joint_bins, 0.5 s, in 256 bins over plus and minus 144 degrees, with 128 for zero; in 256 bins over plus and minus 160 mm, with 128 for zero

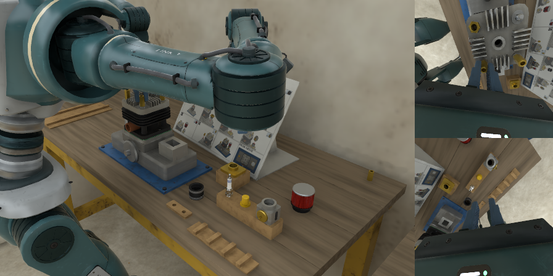R joints 94 84 -89 131 93 -93 84, 322 -330 263, 1 0 -100, -60 -80 0, 22. L joints 95 22 -98 122 -89 83 -14, 313 34 226, 0 1 -100, 92 -40 0, 13. Torso joints 435. Base. Camera -238 -821 619, 61 65 -46, 73 -69 0

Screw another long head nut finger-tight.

128 128 128 128 128 128 128 51 128 128 128 128 129 128 72 1 126 128 128 128
